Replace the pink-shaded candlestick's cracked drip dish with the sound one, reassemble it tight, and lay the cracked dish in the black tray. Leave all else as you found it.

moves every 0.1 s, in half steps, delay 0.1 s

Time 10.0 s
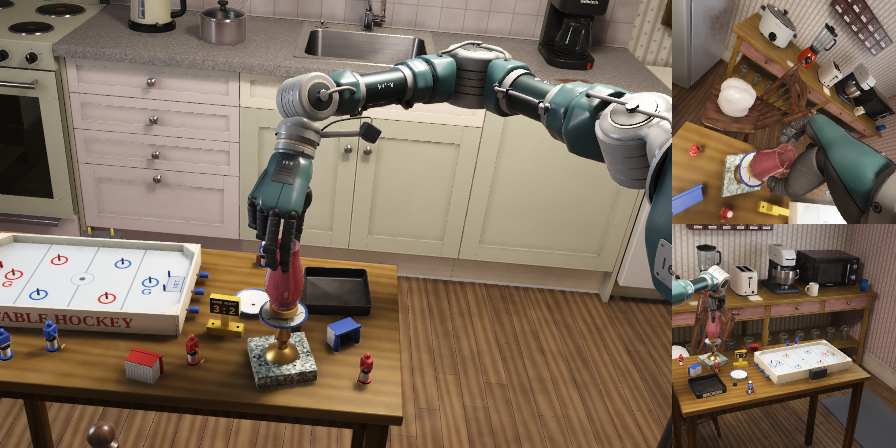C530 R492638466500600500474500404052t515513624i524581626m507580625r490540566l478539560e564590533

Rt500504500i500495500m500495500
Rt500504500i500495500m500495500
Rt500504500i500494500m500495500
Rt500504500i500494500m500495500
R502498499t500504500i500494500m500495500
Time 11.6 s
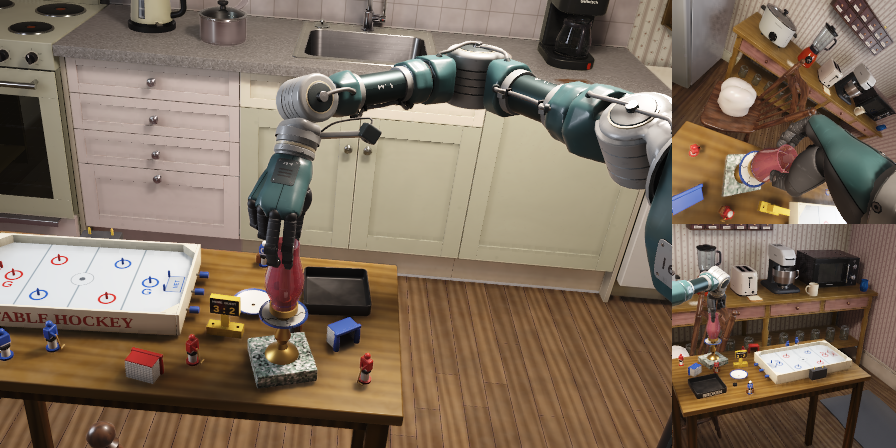C530 R492639466500600500474500404033t515521624i524569625m506571625r490540560l479539554e564590533

hold
R504482498i499493499r500501498l500501498
R504462498
R502434499
R499414498r499501499l500501499
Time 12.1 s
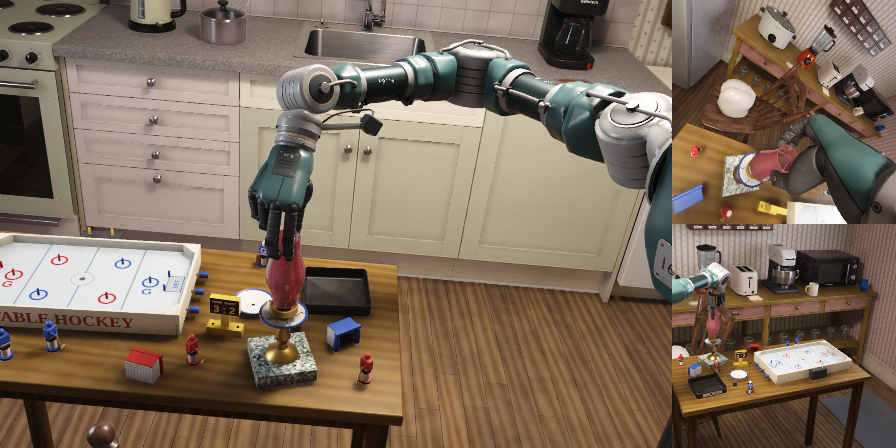C530 R492634466500600500474500404034t515521624i524569625m506571625r491540557l479540552e564589533

R490402494t502517496i499492498r499502499e476492487
R475408486t502519496i499491498m500491497e459496476
R445456471t502520495i499490497m500490496l500501500
R420514460r500501500
R414556458m500490497
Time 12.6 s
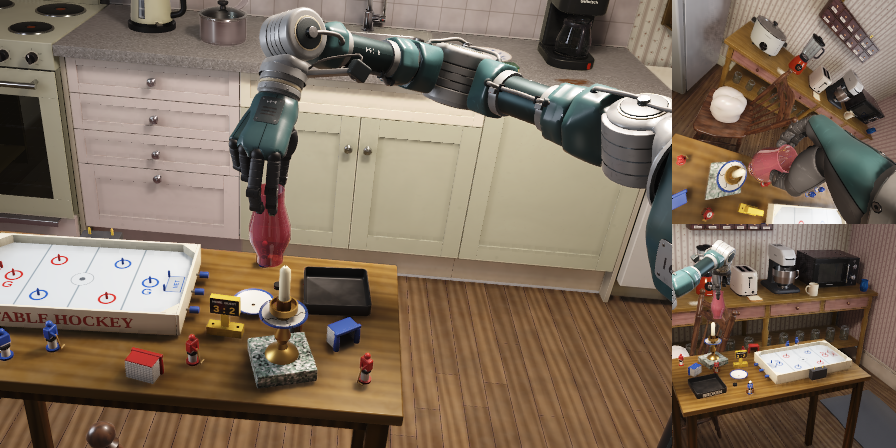C530 R483616462500600500474500403033t515522624i524569625m506570625r490542556l478542551e556589528

R427576465
R454594478
R476608487501500502500
R494616496
R502616499
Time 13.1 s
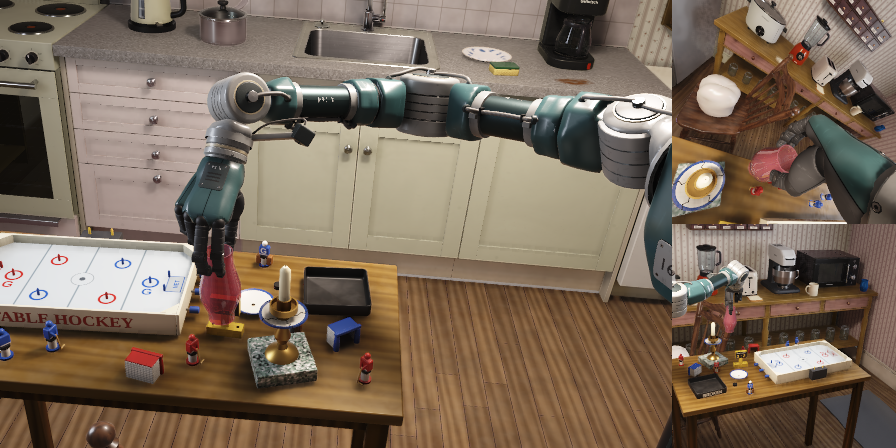C530 R469640455501600500474500403033t515522624i524569625m506571625r490543556l478542551e544598516

R504604500
R502588499
R502564499
R504540498
R504518498
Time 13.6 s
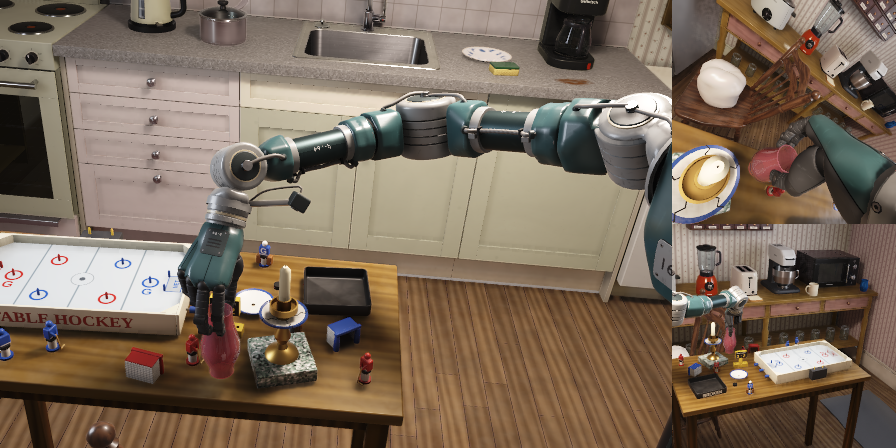C530 R468663455501600500474500403033t515522624i524569625m506571625r490543556l478542551e545606514

hold
hold
hold
R502498499
R502504499
R502508499
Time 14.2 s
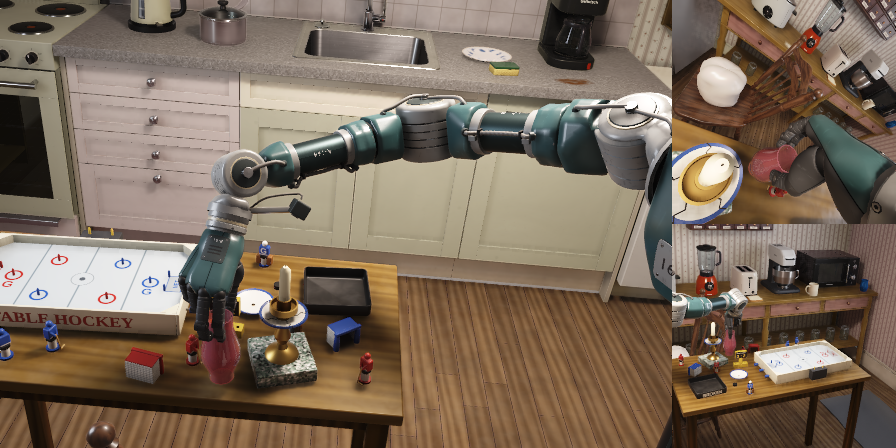C530 R469665455500600500474500403033t515522624i524569625m506571625r490543556l478542551e545607514

R502508499
R502508499
R504510498
R502496499
R503496501
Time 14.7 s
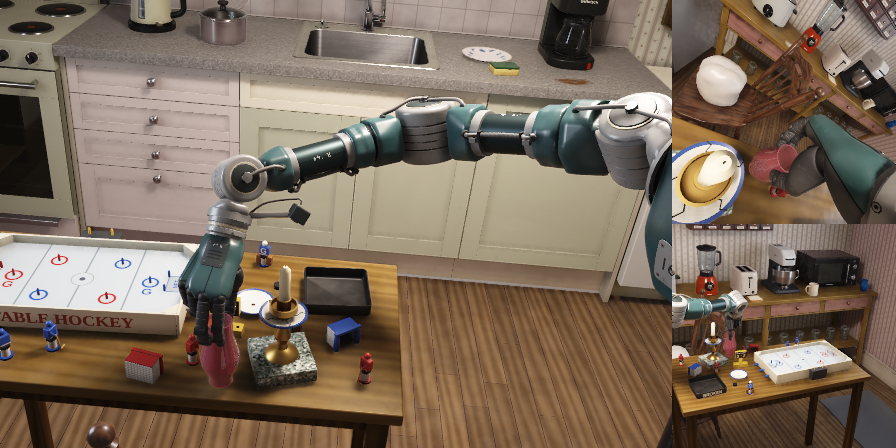C530 R468667455500600500474500403033t515522624i524569625m506571625r490543556l478542551e545608514

hold
hold
hold
hold
Rt501514497i499493499m500493498
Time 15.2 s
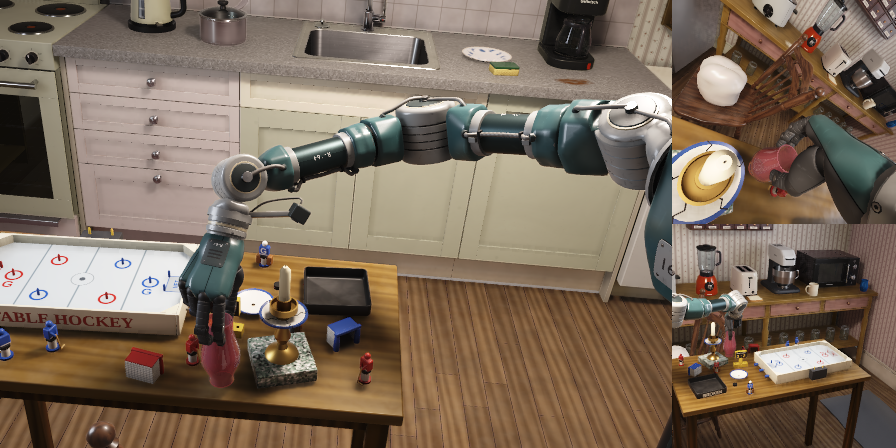C530 R469667455500600500474500403033t515522624i524569625m506571625r490543556l478542551e545608514

R502496499t500504500i500498500m500498500
Rt500499500i500501500m500501500
R502494499t500499500i500501500m500501500
R502482499t500499500i500502500m500502500
R504464498t500498500i500502500m500502500
R504440498t500494500i500507500m500506500r500499502l500499501
R504420500t500490500i499511500m500510500l501498503
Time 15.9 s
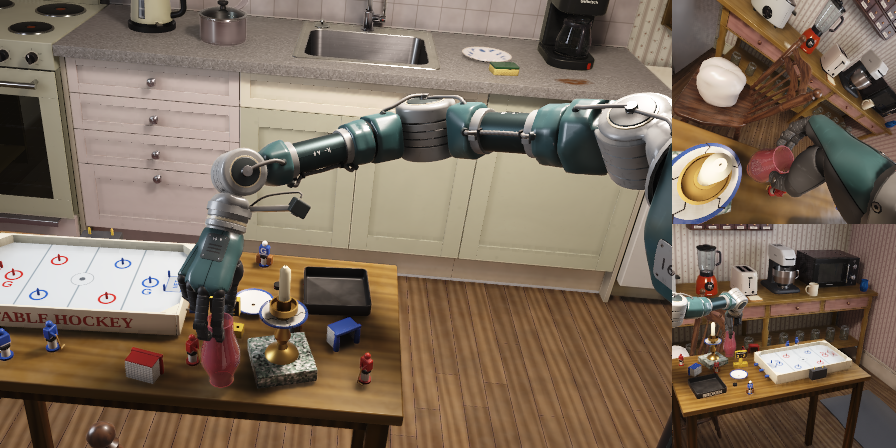C530 R468663455500600500474500403039t515519624i525572626m506573626r490543556l478542551e545607514

R511402504500504500500t500492500i499510500r500498506l501498506
R524398508500508500500r500499504l500500504
R554418522500520500500t500499500l500499503
R580450534500530500500i500501500r500500502l500500502
R588480537500534500500
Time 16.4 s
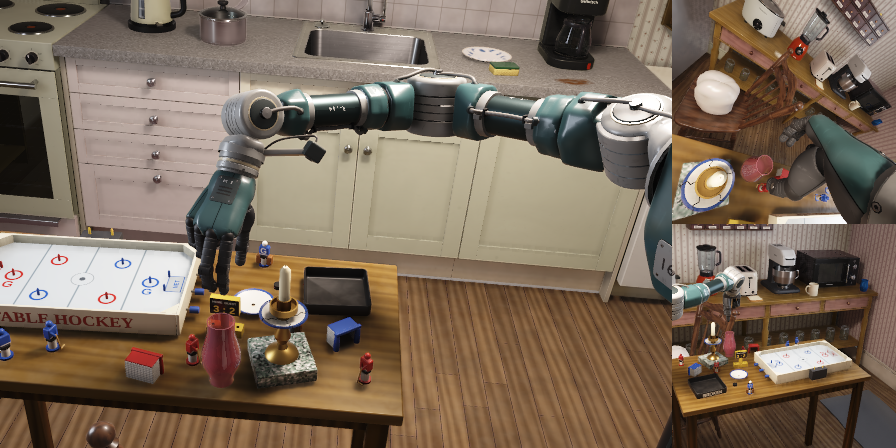C530 R474641458500600500467500406058t515510624i524583625m507583626r490541562l478540556e550598522

R580498531499530498500r500500502l500500502
R560506521499522498500r500500502
R540506513499514498500r500500502l501500501
R521502505r500500502l501500501
R507500501500502500500
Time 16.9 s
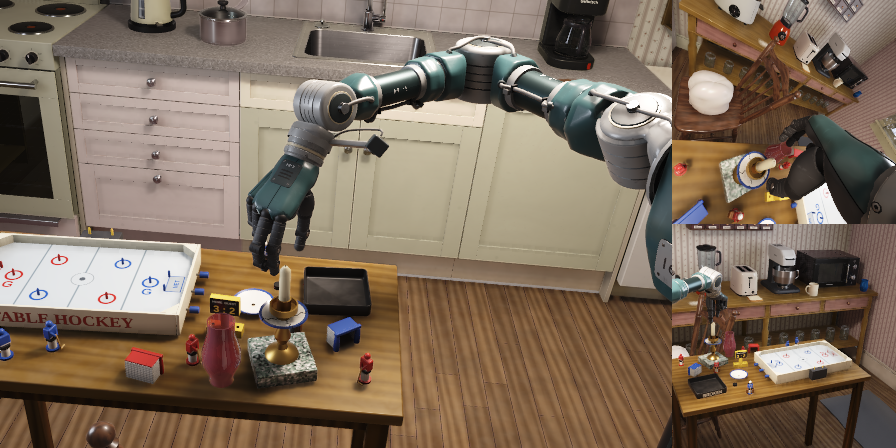C530 R491639465500600500446500416058t515510624i524583626m507583626r490541565l478540559e568587535

hold
hold
hold
R502512499
R502528499
R504546498
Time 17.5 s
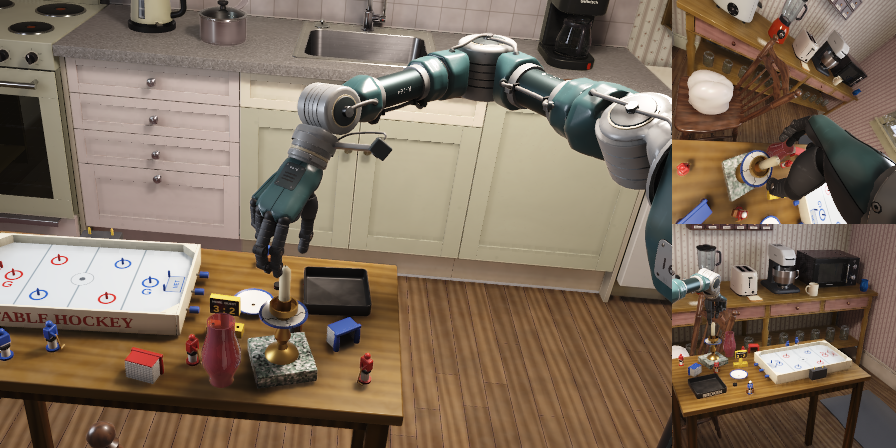C530 R492642466500600500445500417058t515510624i524583626m507583626r490541566l479539560e568587535

R504560498
R504568498
R502566499
R503552496
R502534499
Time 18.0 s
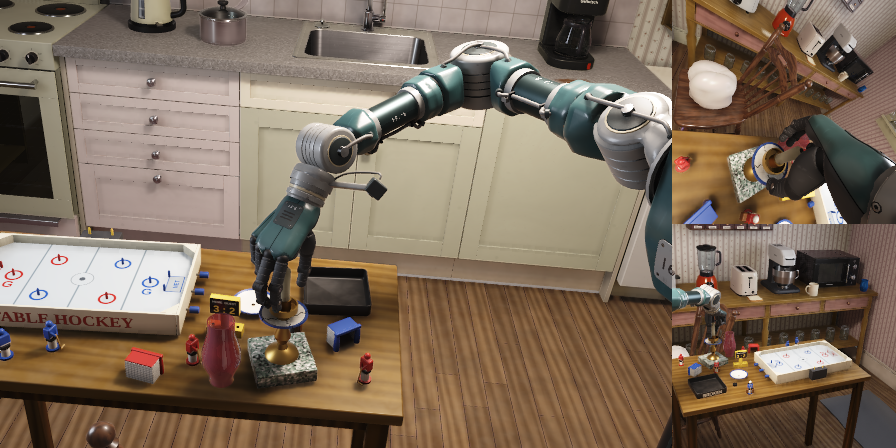C530 R492657466500600500445500417058t515510624i524583626m507583626r490541566l479539560e567590534

R504516498
R504504498
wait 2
R501500497
R502506499
R502510499
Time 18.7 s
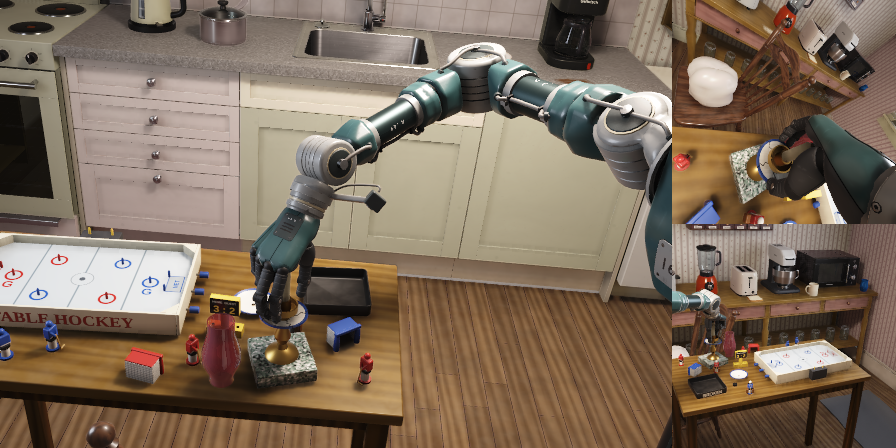C530 R492661466500600500445500417058t515510624i524583626m507583626r490541566l479539560e566591534

R502510499
R504510498
R502498499
hold
R502498499m500501500
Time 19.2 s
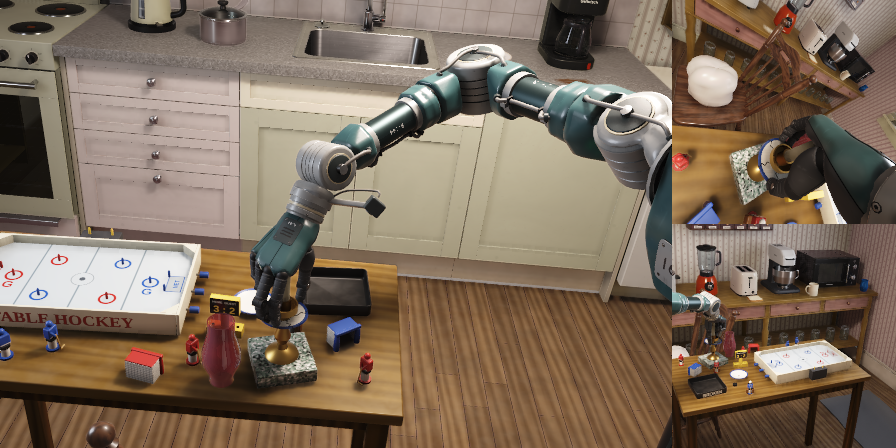C530 R492663466500600500445500417058t515510624i524583626m506583625r490541566l479539560e566592534

hold
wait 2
R503496496t500501500i500499500m500499500
R502492495t500505500i500495500m500495500
R500492496
Rt500505500i500495500m500495500
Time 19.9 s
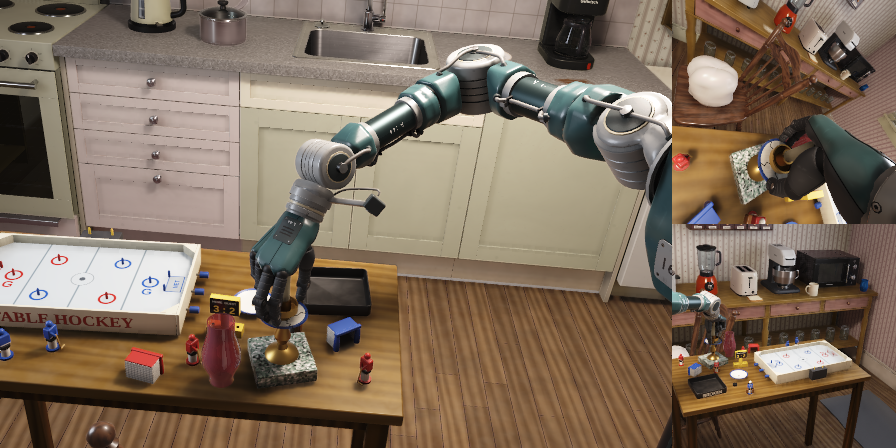C530 R492662465500600500445500417053t515512625i524581626m506581625r490541566l479539560e566592534

Rt500504500i500495500m500495500
Rt500504500i500495500m500495500
Rt500504500i500495500m500495500
Rt500504500i500495500m500495500
Rt500504500i500495500m500500499
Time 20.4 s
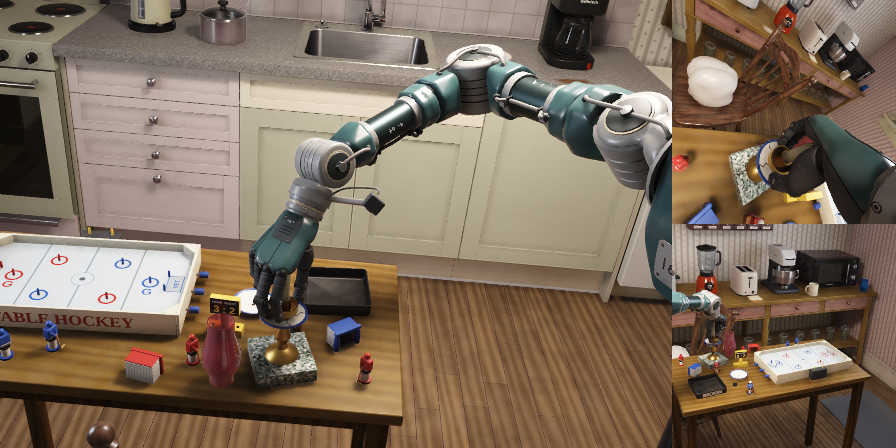C530 R492662465500600500445500417041t515518625i524574626m506575626r490541566l479539560e566592534

Rt500501500i500499500m500498500
Rt501515497i499493498m500492497r500500499l500500499
Rt502527493i499487497m499485496r500500497l500500497
Rt502528492i498486496m499485495
Rt502528492i498485496m499484495r500500497l501500497
Rt502530491i498485496m500483495r500500497l501501498
Rt503533489i498483496m500482494l501501498
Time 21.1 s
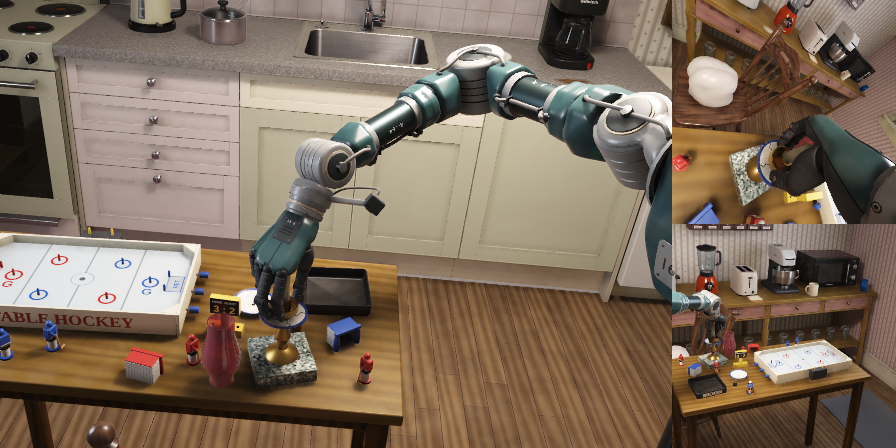C530 R492662465500600500445500417036t515521624i524571625m506573625r490540562l479540556e566592534

R502498499500498500500t504539485i498480494m500479492r500500497l500500498
R502502499500490500500t502532490i498484496m500483494l500500498
R502506499500478500500t502527492i498486496m500484495r500501497l500500498
R503510501502458499500l500501498
R503510501502438499500t501532490i497485496m499483494r500501498l500501498
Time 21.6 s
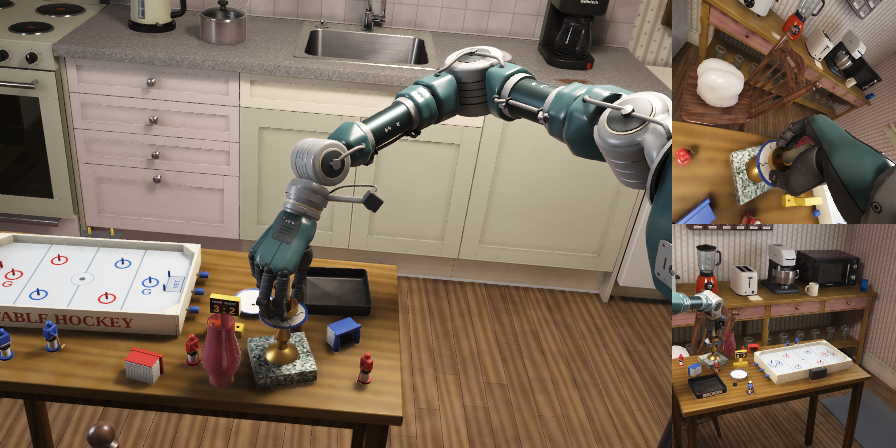C530 R492662465500600500455500411035t516521624i525570625m507573625r490541558l479540553e565592533

R504510503502420499500t501535487i497483495m499481493r499501498
R504510503502410499500t502539485i497481494m499480492l500501499
R501510502502404499500r499501499
R501508502502404499500r500501499
R503508501502404499500t501538485m500480493
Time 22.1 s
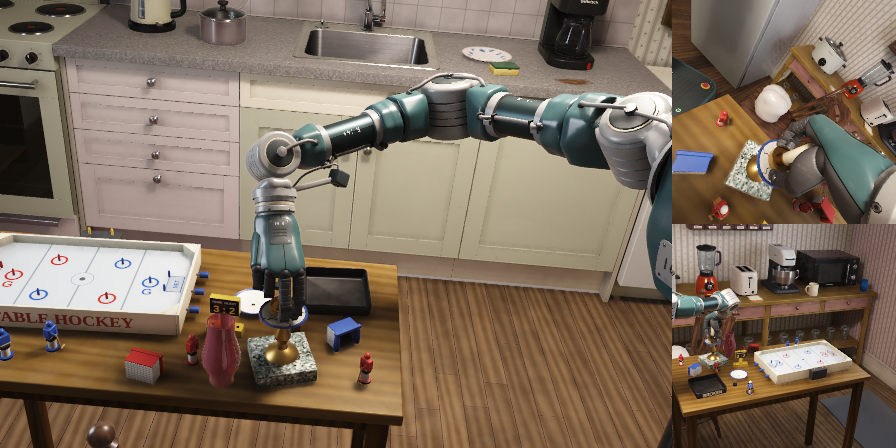C530 R492662466499600500536500407034t517522624i524570625m506572625r490542556l478542551e551603522

R503508501502404499500
R501508502502402499500
R501508502502402499500
R502508499504402498500
R502506499504402500500
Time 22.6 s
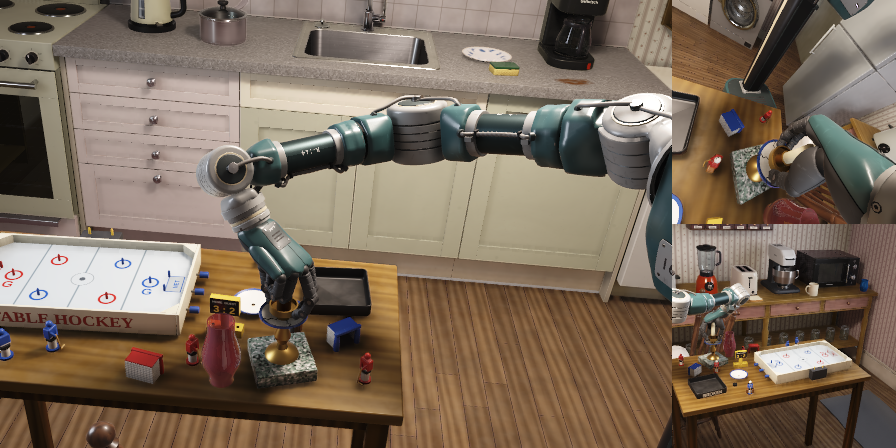C530 R492662466500600498591500459034t517522624i524570625m506572625r490543556l478542551e540606509

R501506497503402501500
R501506497502402499500
R501506497502402499500
R501506497502402499500
R501506497502402499500
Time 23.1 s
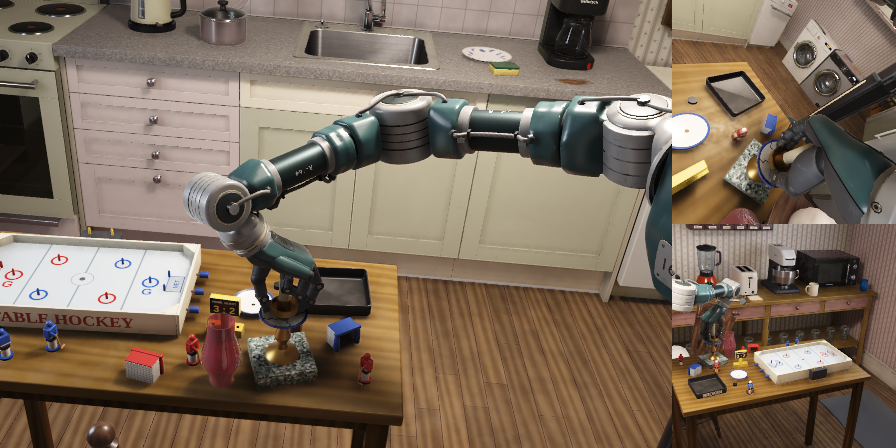C530 R491662466501600499590500543034t517521624i524569625m506572625r490543556l478542551e532601500

R503504496500402500500
R503504496500402500500t500538485
R503506496502402499500
R504506496503402501500
R504506496500402500500
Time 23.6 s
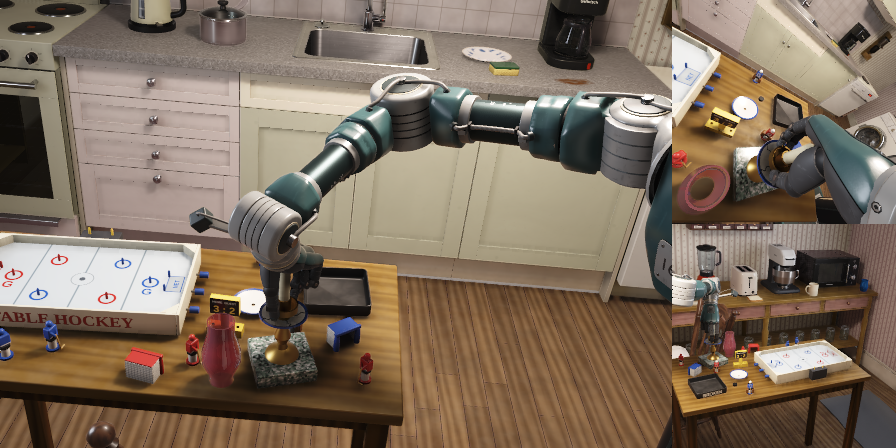C530 R490662466501600500525500597034t515521624i524569625m506572625r490543556l478542551e533596502

R504506496500402500500
R506506495500402500500
R506506495502402499500
R507506496502402499500
R507506496500402500500
